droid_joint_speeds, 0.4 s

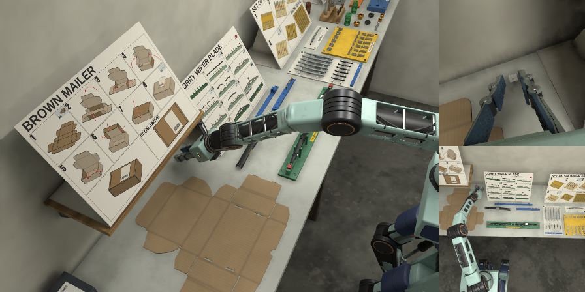R joints -23 69 -21 63 -17 4 45, 856 119 895, 74 -6 -66, -9 -100 0, 30. Torso joints 401. Base. Camera 257 858 1926, 35 -58 -73, -89 -45 -7

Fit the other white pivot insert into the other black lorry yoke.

[0.02, 0.03, 0.01, -0.06, 0.01, 0.03, 0.00, 0.79, 0.000, 0.000, 0.000, 0.000]
